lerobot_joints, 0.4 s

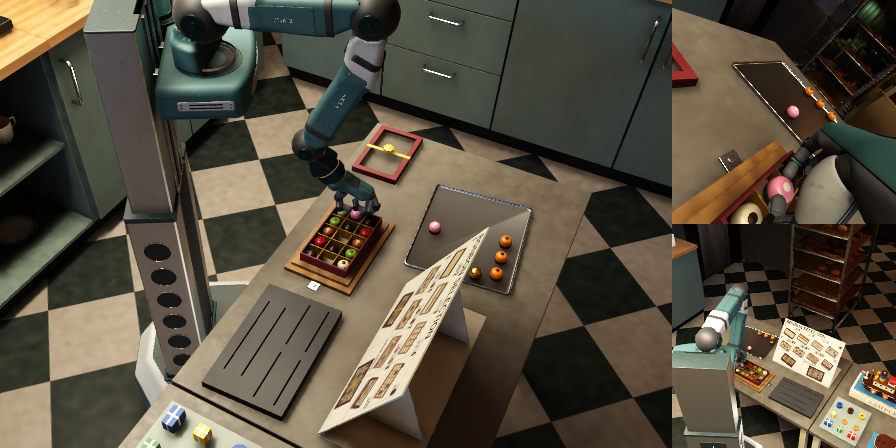R joints 16 76 131 -64 0, 376 -76 46, 0 0 -100, 96 -28 0, 12, tips 17 27 106, 17 64 108, 6 44 67. Torso joints 860. Base. Camera 228 -1265 1231, 6 70 -71, 100 -6 2
{"j1.pos": 16.2, "j2.pos": 76.4, "j3.pos": 130.6, "j4.pos": -63.8, "j5.pos": 0.1, "grip.pos": 13, "thumb_x.pos": 17.2, "thumb_y.pos": 27.4, "thumb_z.pos": 106.5, "index_x.pos": 17.5, "index_y.pos": 64.4, "index_z.pos": 108.4, "middle_x.pos": 6.4, "middle_y.pos": 44.4, "middle_z.pos": 66.5, "t1.pos": 859.8, "forward.pos": 0.0, "left.pos": 0.0, "turn_left.pos": 0.0}

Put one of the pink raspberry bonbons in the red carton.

{"j1.pos": 15.8, "j2.pos": 77.1, "j3.pos": 129.7, "j4.pos": -63.7, "j5.pos": 0.0, "grip.pos": 9, "thumb_x.pos": 17.0, "thumb_y.pos": 28.8, "thumb_z.pos": 105.3, "index_x.pos": 18.0, "index_y.pos": 61.1, "index_z.pos": 107.1, "middle_x.pos": 6.4, "middle_y.pos": 44.5, "middle_z.pos": 66.6, "t1.pos": 859.8, "forward.pos": 0.2, "left.pos": 0.0, "turn_left.pos": 0.0}
